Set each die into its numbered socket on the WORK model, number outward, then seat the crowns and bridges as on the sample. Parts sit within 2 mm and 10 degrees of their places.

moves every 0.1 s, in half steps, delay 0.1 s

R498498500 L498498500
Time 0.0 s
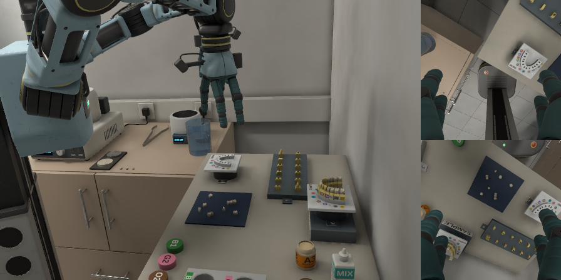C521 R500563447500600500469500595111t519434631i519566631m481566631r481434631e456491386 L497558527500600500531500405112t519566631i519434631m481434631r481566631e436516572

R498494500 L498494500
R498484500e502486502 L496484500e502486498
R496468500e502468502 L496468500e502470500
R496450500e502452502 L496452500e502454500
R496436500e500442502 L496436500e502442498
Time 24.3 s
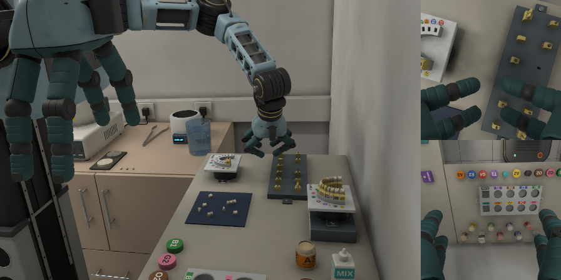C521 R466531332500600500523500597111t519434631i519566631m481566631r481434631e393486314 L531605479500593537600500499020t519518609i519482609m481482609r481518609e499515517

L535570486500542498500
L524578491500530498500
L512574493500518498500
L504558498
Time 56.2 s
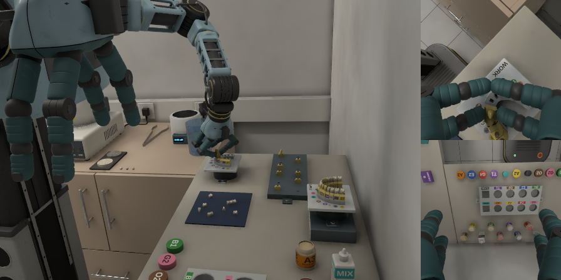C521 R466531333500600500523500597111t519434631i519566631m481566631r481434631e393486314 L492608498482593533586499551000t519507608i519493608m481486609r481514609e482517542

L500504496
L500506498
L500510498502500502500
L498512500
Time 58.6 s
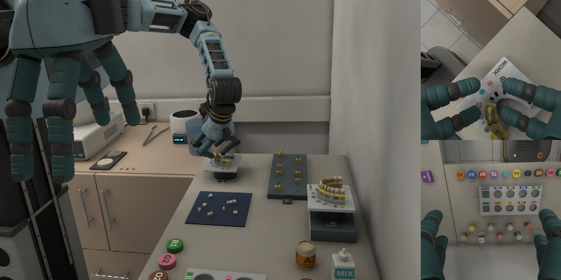C521 R466531333500600500523500597111t519434631i519566631m481566631r481434631e393486314 L493606497480591535587500549021t519519609i519482610m481481609r481518609e484517540

L571476486498546498500
L597488481498550500500
L619494473498554500500e543490450
L629500471498554500500e545492443
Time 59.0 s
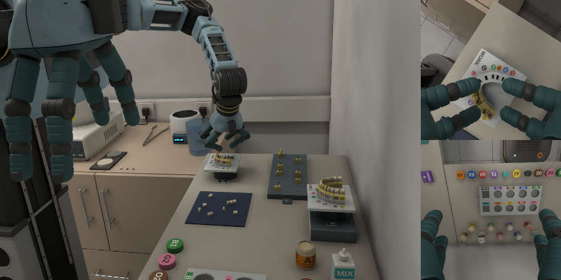C521 R466531333500600500523500597111t519434631i519566631m481566631r481434631e393486314 L504603495489592538596500527021t519519609i519482610m481481609r481518609e488515536

L632510469498554498500e545496437
L630526469498554498500
L621548471498552498500
L605570476498548498500
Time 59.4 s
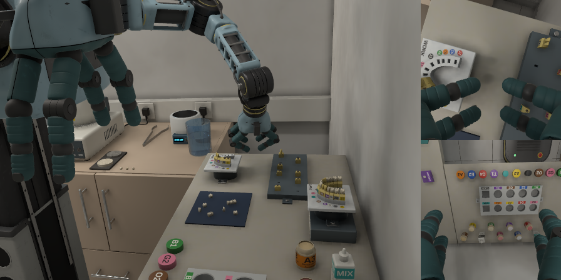C521 R466531332500600500523500597111t519434631i519566631m481566631r481434631e393486314 L523604491498592538600501502021t519519609i519482610m481481609r481518609e493515528

L575580482498536496500
L545580489498524496500
L522564495
L508544500
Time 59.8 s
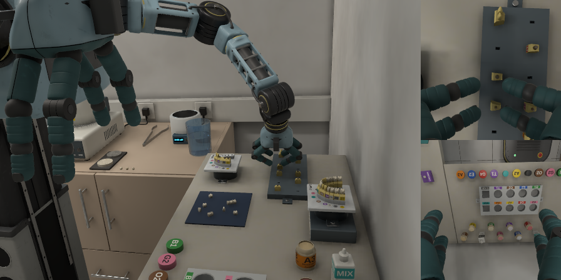C521 R467531332500600500523500597111t519434631i519566631m481566631r481434631e393486314 L538617487507593537598501480021t519519609i519482610m481481609r481518609e497522517

hold
hold
hold
hold
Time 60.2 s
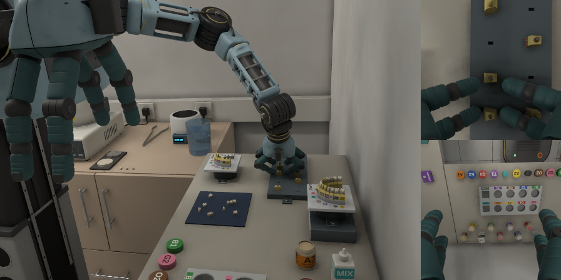C521 R466531333500600500523500597111t519434631i519566631m481566631r481434631e393486314 L538621487508593537598500478021t519519609i519482610m481481609r481518609e497524516

Lt500495500i500505500m500505500r500495500
L498502502
Lt500495500i500505500m500505500r500495500
Lt500495500i500505500m500505501r500495501
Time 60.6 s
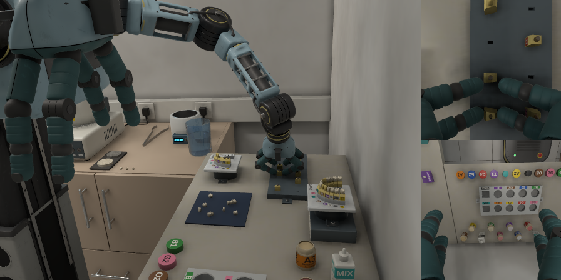C521 R466531332500600500523500597111t519434631i519566631m481566631r481434631e393486314 L538621487508593536598500478013t519515609i519486609m481485609r481514609e497524516

Lt500495500i500505500m500499501r500501501
L498502502t500495500i500505500m500499500r500501500
Lt500495500i500505500
Lt500495500i500505500
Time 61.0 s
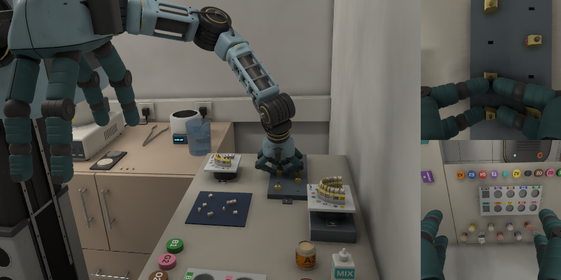C521 R466531332500600500523500597111t519434631i519566631m481566631r481434631e393486314 L538621487508593536598500478001t519509609i519491609m481486609r481514609e497524516

Lt500500499i500501498m500503499r500497499
Lt500500498i500502497m500505498r500495498
L498500502t500501499i500501498m500503499r500497499
L498494502t500500499i500502498m500503499r500497499
L498482502t500499499m500504498r500496498
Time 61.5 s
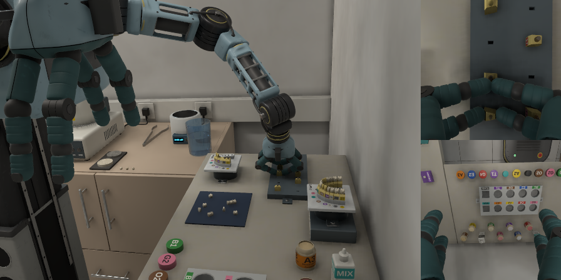C521 R466531332500600500523500597111t519434631i519566631m481566631r481434631e393486314 L538621487508593536598500478000t519507608i519493608m481486608r481513608e497524516

L498460502
L494436502500498500500
L478418509500496500500t500501500i500500499m500502499r500498499
L457412514500492500500i500500499
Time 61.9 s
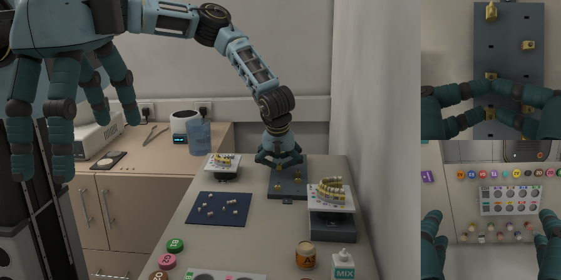C521 R466531332500600500523500597111t519434631i519566631m481566631r481434631e393486314 L538615487508593536598500479000t519507608i519494608m481486609r481513609e497521518

L425426526500488500500i500500499
L398446534500482502500t500498500i500502499m500504498r500496498e466466568
L378468541500480502500
L370484543502478502500
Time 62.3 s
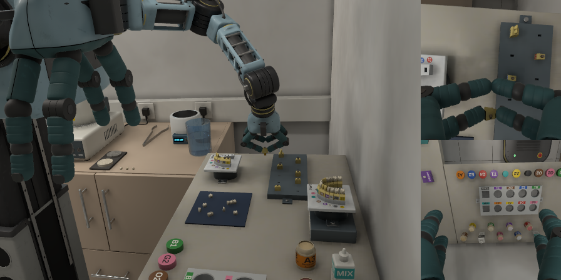C521 R466531333500600500523500597111t519434631i519566631m481566631r481434631e393486314 L527603491506593537599499485000t519507608i519493607m481486609r481513609e493515528

L366494546502478502500t500501500i500500501m500502499r500498499
L366500544500480502500t500501500
L378506541500482502500
L396512534500484502500t500499499i500502499m500504498r500496498
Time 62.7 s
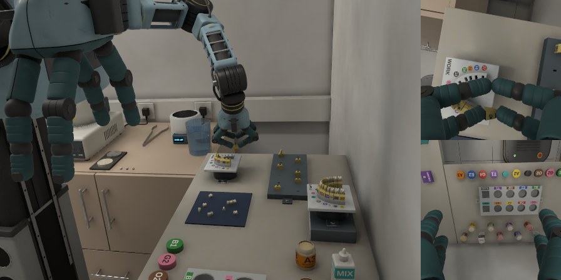C521 R466531333500600500523500597111t519434631i519566631m481566631r481434631e393486314 L506602497502593537600499496000t519508608i519493608m481486609r481513609e485514539

L425522524i500502498
L455530515500492502500
L476530507e504506496
L490524503i500499500m500502498r500498498
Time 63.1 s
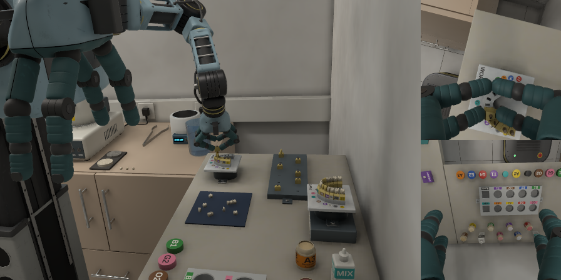C521 R466531333500600500523500597111t519434631i519566631m481566631r481434631e393486314 L495606501499593537600500502000t519508608i519494607m481487609r481513609e480516544

hold
hold
Li500502499m500504498r500496498
Lr500496498
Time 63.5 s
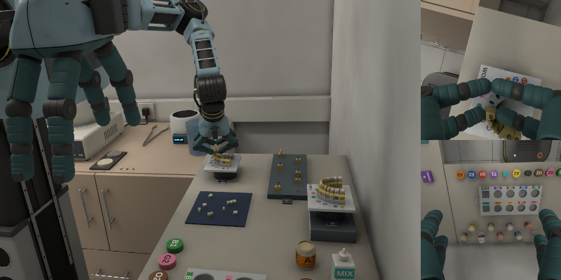C521 R466531333500600500523500597111t519434631i519566631m481566631r481434631e393486314 L494608501499593537600500503000t519507608i519493608m481486608r481513609e481516543

hold
hold
L498502500500500498500i500499500m500502499r500498499
L498504498
L498506498500502496500
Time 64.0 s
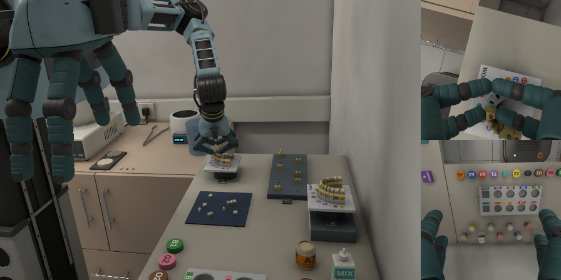C521 R466531333500600500523500597111t519434631i519566631m481566631r481434631e393486314 L494608501499593537600500503000t519507608i519493608m481486609r481513609e481516543

L500508498i500502499m500504498r500496498
L500510500
L498512500
L498512502
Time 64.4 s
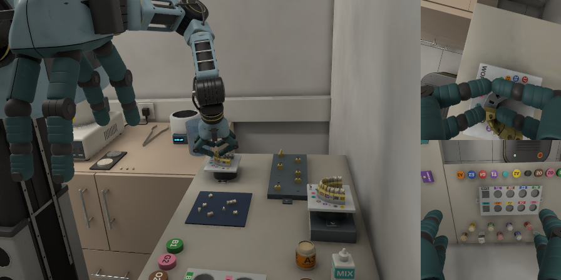C521 R466531333500600500523500597111t519434631i519566631m481566631r481434631e393486314 L495610501501593537600498502000t519507608i519494607m481487609r481513609e482516542

L498510502i500500501m500502499r500498499
hold
L498504500
Li500501499m500503498r500497498
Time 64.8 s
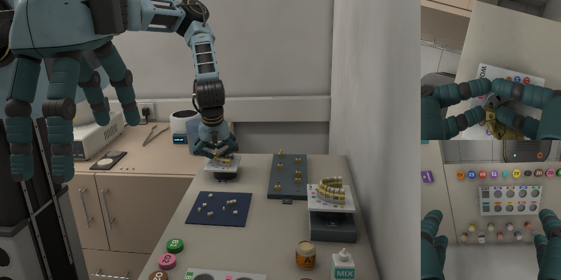C521 R466531333500600500523500597111t519434631i519566631m481566631r481434631e393486314 L495611501501593537600498502000t519507608i519493608m481486609r481513609e482517542

Li500502498m500504497r500496497
Lm500504498
hold
Lt500500501i500499500m500502499r500498499
Lt500503501i500497501m500500499r500500499
Lt500507501i500492501m500497500r500503500
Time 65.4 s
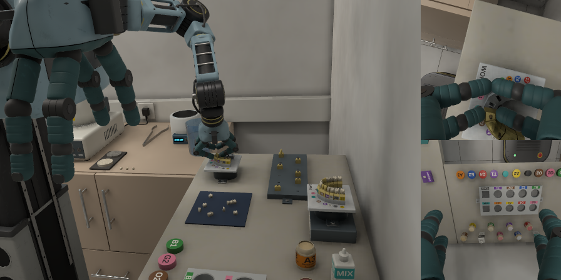C521 R466531333500600500523500597111t519434631i519566631m481566631r481434631e393486314 L495611501501593537600498502000t519508608i519493608m481486609r481513609e482517542

Lt500510501i500489502m500496501r500505501
Li500491501m500496501
Lt500505500
hold
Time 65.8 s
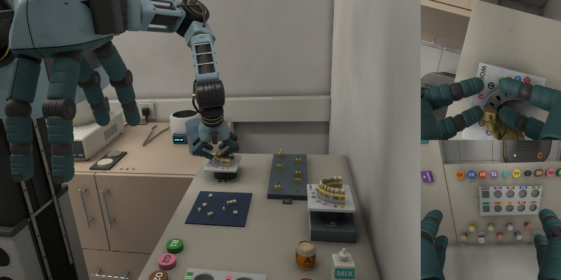C521 R466531333500600500523500597111t519434631i519566631m481566631r481434631e393486314 L495612501501593537600498502016t519517609i519484609m481483609r481517609e482517542

Lm500499500r500501500
L498498500
L498492500
L498484502
L498470502
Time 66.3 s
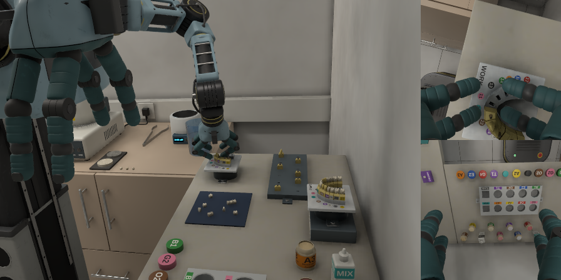C521 R466531333500600500523500597111t519434631i519566631m481566631r481434631e393486314 L495611501501593537600498502021t519519609i519482609m481481609r481519609e482517542

L502458500
L516456497500504500500
L535460490500506500500
L569474482500510502500
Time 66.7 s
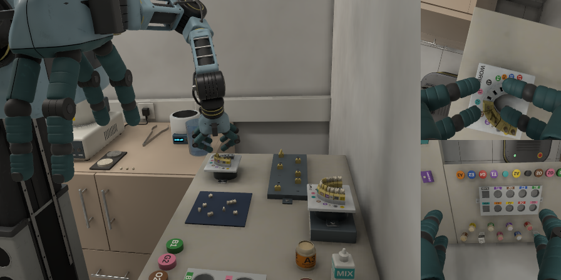C521 R466531333500600500523500597111t519434631i519566631m481566631r481434631e393486314 L497604500502593537600498500021t519519609i519482609m481481609r481519609e481515544

L599486472500514502500
L620494465500516502500e553492445
L630498461500516500500e558492433
L634498458500518500500e556494429
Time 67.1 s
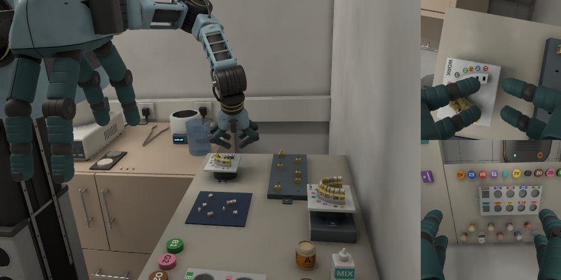C521 R466531333500600500523500597111t519434631i519566631m481566631r481434631e393486314 L514603495503593537600500493021t519519609i519482609m481481609r481519609e488514536

L636500458500518498500
L636510458500518498500
L634526460500516498500
L622550463500514498500
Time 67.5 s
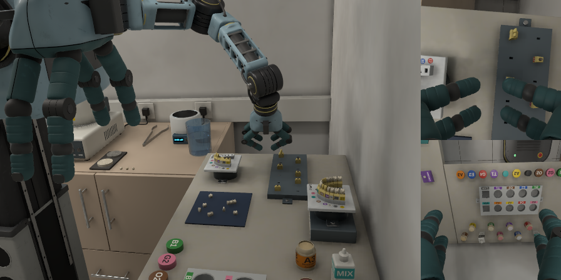C521 R466531333500600500523500597111t519434631i519566631m481566631r481434631e393487314 L533604489505593537599501485021t519519609i519482609m481481609r481519609e494514527

L604570468500512498500
L573580478
L543578488
L520562495
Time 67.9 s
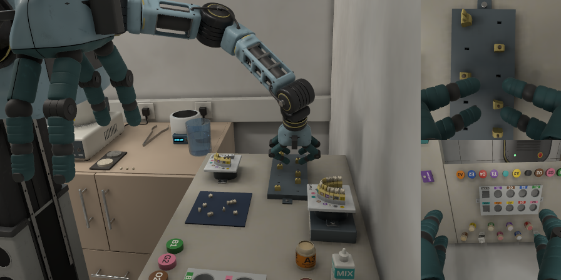C521 R467531332500600500523500597111t519434631i519566631m481566631r481434631e393487314 L549616484507593537598501479021t519519609i519482609m481481609r481519609e500523510

L506542500
hold
hold
L498504502
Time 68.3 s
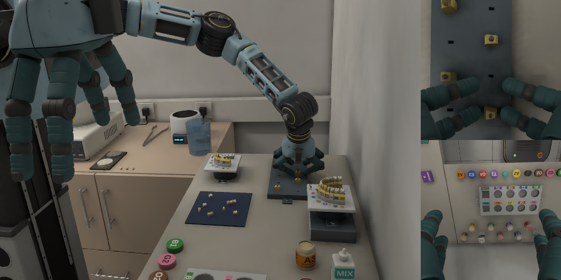C521 R466531333500600500523500597111t519434631i519566631m481566631r481434631e393487314 L550621484508593537598500479021t519519609i519482609m481481609r481519609e499526507

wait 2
Lt500495500i500505500m500505500r500495500
hold
Lt500495500i500505500
Lt500495500i500505500m500504501r500496501
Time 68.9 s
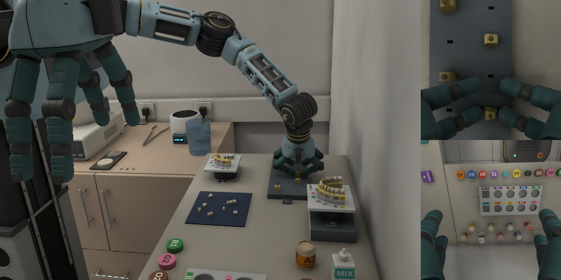C521 R466531332500600500523500597111t519434631i519566631m481566631r481434631e393487314 L550621484508593537598500479013t519515609i519486609m481485608r481515608e499527507

Lt500495500i500505500m500499501r500501501
L498502504t500495500i500505500
Lt500495500i500505500m500499500r500501500
Lt500495500i500505500
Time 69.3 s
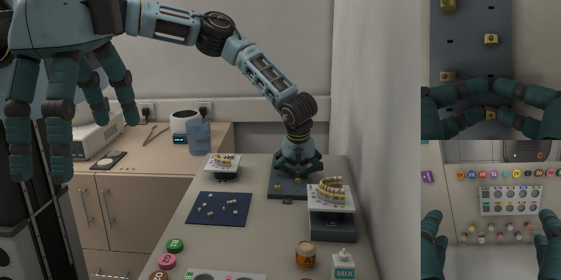C521 R466531332500600500523500597111t519434631i519566631m481566631r481434631e393487314 L550621484508593536598500479002t519509609i519491609m481486609r481514609e499527507

Lt500500499i500501499m500501499r500499499
Lt500500498i500502497m500504498r500496498
L498500504t500501499i500501498m500503499r500498499
L498494502t500499499i500502498m500503499r500497499
L498482502t500499500i500500499m500502500r500498500
